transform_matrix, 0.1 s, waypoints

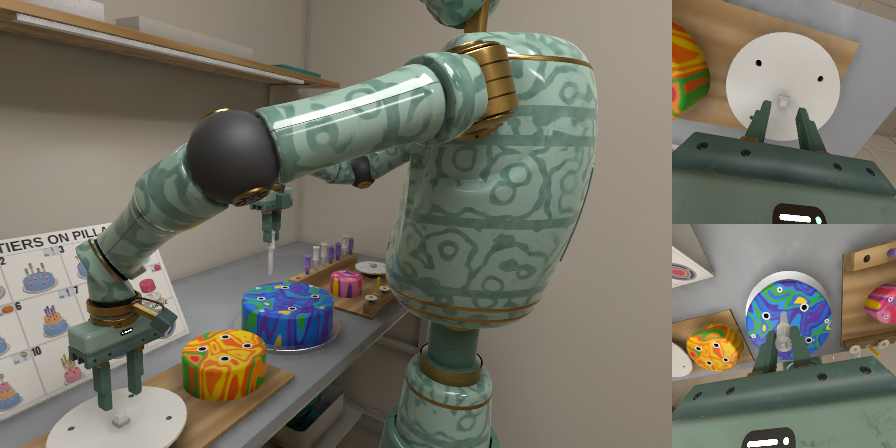R 456 -115 1030, 0 0 -100, -27 -96 0, 19. L 487 365 895, 0 0 -100, 27 96 0, 36. Base. Camera 55 821 1292, 24 -95 -21, -97 -26 6
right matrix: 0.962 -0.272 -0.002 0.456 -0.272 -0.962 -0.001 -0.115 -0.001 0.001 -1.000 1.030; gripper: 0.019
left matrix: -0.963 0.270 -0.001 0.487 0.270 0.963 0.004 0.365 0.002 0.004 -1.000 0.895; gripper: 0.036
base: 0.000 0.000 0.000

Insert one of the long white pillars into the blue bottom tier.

right matrix: 0.960 -0.279 -0.001 0.457 -0.279 -0.960 0.010 -0.068 -0.003 -0.009 -1.000 1.007; gripper: 0.000
left matrix: -0.963 0.270 -0.001 0.487 0.270 0.963 0.004 0.366 0.002 0.003 -1.000 0.895; gripper: 0.037
